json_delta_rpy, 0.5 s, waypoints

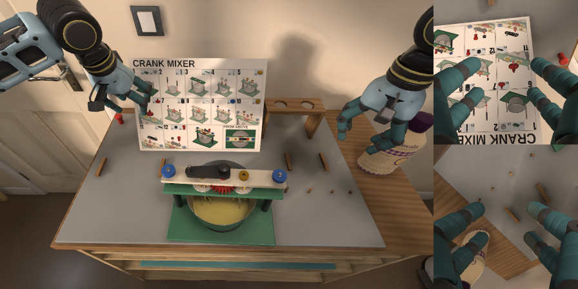R 420 -300 1114, 1 0 -100, 64 77 1, 40, tips 19 -28 131, 19 28 132, -19 28 131, -19 -28 131. L 541 214 1102, 32 -4 -95, 12 99 0, 49, tips 19 32 131, 19 -33 131, -19 -32 131, -19 32 131. Base. Head 0 50. Camera 131 0 1432, 64 0 -77, 0 -100 0

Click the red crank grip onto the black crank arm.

{"right": {"position": {"x": 0.1, "y": 0.2, "z": -0.3}, "thumb": {"thumb_x": 0.0, "thumb_y": -0.4, "thumb_z": -0.1}, "index": {"index_x": 0.0, "index_y": -0.3, "index_z": 0.0}, "middle": {"middle_x": 0.0, "middle_y": 0.6, "middle_z": -0.1}, "ring": {"ring_x": 0.0, "ring_y": -0.1, "ring_z": 0.0}}, "left": {"position": {"x": 81.8, "y": 96.1, "z": -12.2}, "rotation": {"roll": -1.6, "pitch": -12.7, "yaw": 4.2}, "grip": 0.43, "thumb": {"thumb_x": 0.0, "thumb_y": 0.6, "thumb_z": 0.0}, "index": {"index_x": 0.0, "index_y": 0.5, "index_z": 0.0}, "middle": {"middle_x": 0.0, "middle_y": 0.4, "middle_z": 0.0}, "ring": {"ring_x": 0.0, "ring_y": -0.4, "ring_z": 0.0}}}
